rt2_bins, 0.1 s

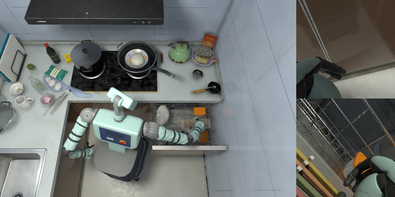R 437 -595 526, 5 -8 -100, 97 25 3, 5, tips 15 27 90, 15 52 91, 6 36 60. L -60 329 462, 61 -10 -78, 41 -80 43, 81, tips 13 10 103, 18 -89 104, 3 -89 105. Base. Camera -286 -310 2390, 41 11 -91, 27 -96 0

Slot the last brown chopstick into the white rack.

0 125 124 137 128 128 128 239 128 128 128 128 128 128 128 128 128 128 128 128 128 128 128 0 128 128 128 128 128 128 128 128 128 128 128 128
